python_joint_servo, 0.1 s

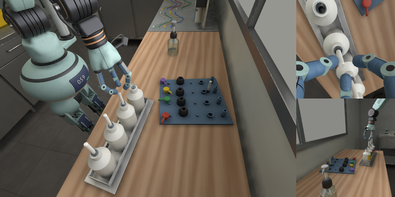R joints 25 19 116 8 32 24, 433 -186 238, 17 -3 -98, 57 -82 13, 25, tips 0 -20 147, 18 10 147, -18 11 146. Torso joints 319. Base. Camera 642 -504 556, -23 64 -73, 97 23 -10
arm.servo_j([0.429, 0.323, 2.025, 0.137, 0.558, 0.422])
arm.gripper.move(0.025)
arm.move_thumb(0.000, -0.020, 0.147)
arm.move_index(0.018, 0.010, 0.147)
arm.move_middle(-0.018, 0.011, 0.146)
torso.move(0.319)
base.move(0.000, 0.000, 0.000)

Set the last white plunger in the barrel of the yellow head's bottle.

arm.servo_j([0.361, 0.339, 1.961, 0.112, 0.592, 0.501])
arm.gripper.move(0.026)
arm.move_thumb(0.000, -0.021, 0.147)
arm.move_index(0.018, 0.011, 0.147)
arm.move_middle(-0.018, 0.010, 0.147)
